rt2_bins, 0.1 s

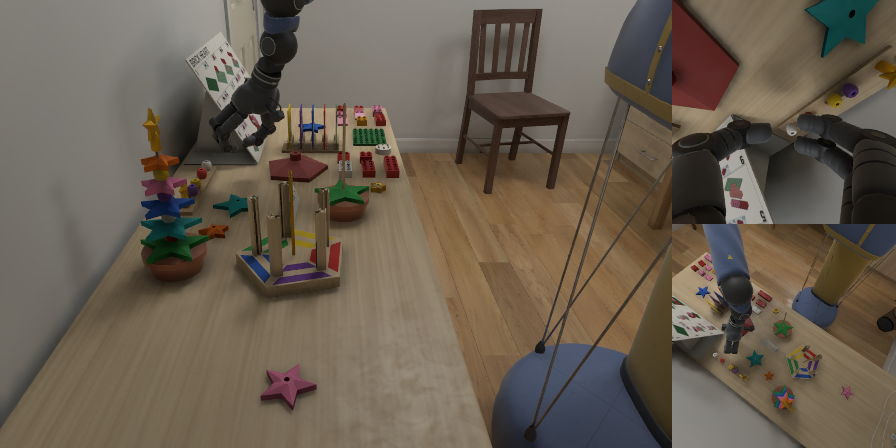R 960 -139 828, 44 -14 -89, 64 75 20, 27, tips 0 -25 158, 15 24 160, -15 24 160. Camera 651 960 1245, 6 -87 -49, -100 -7 0

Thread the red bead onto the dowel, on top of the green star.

0 141 128 126 129 128 114 210 128 128 128 128 128 128 128 128 128
